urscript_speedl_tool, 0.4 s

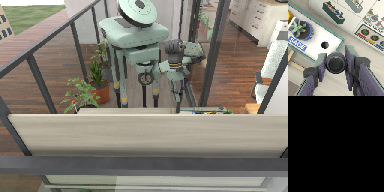R 165 553 741, 14 95 -27, -87 0 -49, 28. Base. Camera 807, -2 59 80, 100 3 0

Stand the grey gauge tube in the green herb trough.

speedl(in_tool([0.029, -0.069, 0.086, 0.07, 0.01, -0.23]), a=5)
rq_move(255)
set_base([0.000, 0.000, 0.000])
